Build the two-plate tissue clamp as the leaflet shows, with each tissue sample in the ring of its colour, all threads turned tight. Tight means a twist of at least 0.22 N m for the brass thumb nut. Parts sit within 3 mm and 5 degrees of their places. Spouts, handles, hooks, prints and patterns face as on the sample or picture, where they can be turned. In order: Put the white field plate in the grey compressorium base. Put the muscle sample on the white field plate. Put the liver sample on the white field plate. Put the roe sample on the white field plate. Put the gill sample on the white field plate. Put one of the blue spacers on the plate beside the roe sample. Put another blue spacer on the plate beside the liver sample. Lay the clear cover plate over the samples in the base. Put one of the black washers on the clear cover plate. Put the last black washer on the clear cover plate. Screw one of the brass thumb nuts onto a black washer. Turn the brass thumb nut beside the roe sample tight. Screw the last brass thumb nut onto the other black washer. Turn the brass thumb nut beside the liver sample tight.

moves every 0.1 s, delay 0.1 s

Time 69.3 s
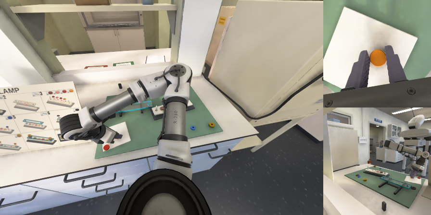C546 R446623321522589539587500452025e515551332 E503546

R538478524500502500500
R546484530500503500500
R548488531500503500500
R548490531500503500500
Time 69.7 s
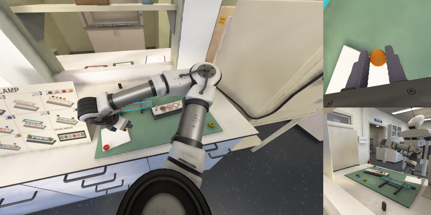C546 R462614331523590538586500449025e533547326 E503546

R549491531501503500500
R549491532501503500500
R548492531
R548491531500503499500e537509471
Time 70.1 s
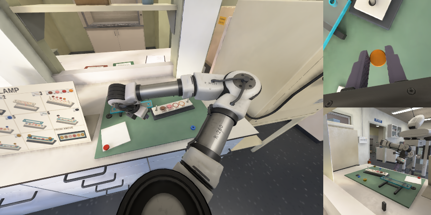C546 R481610344524590538584500446025e555548314 E503546

R548492531500503499500e533507471
R549491531500503500500e528506471
R549491531501503500500e524504472
R548491531501503500500e520506476
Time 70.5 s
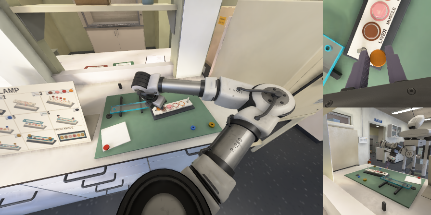C546 R500606356525590536582500443025e568551302 E503546

R548492531500503499500
R548495531500503499500
R548499530500503500500
R545511529501503500500
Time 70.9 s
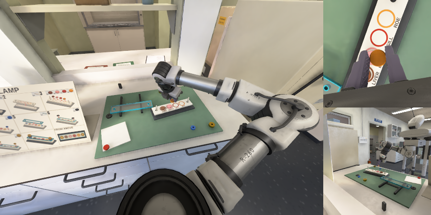C546 R517604367527590535580500440025e575553294 E503546

R540523525
R526531517500502499500
R513531509
R503520503
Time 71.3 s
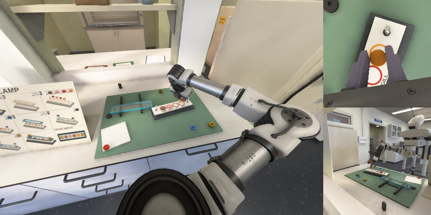C546 R533613377528590534578500437025e578559291 E503546

R500508500
hold
hold
hold
